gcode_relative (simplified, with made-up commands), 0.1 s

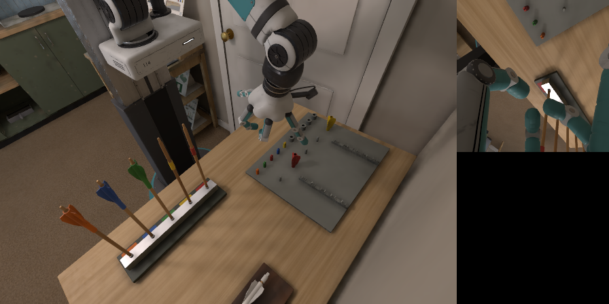R 605 3 272, -27 2 -96, 1 -100 -2, 24, tips 0 -20 133, 111 -36 131, 11 16 133, -12 16 133, -113 -37 129. Base. Camera 889 -357 718, -50 41 -76, 72 68 -11

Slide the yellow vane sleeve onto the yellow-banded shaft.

G91 G1 X5.8 Y24.9 Z-10.0 A-0.6 B-0.1 C0.0 S23.3
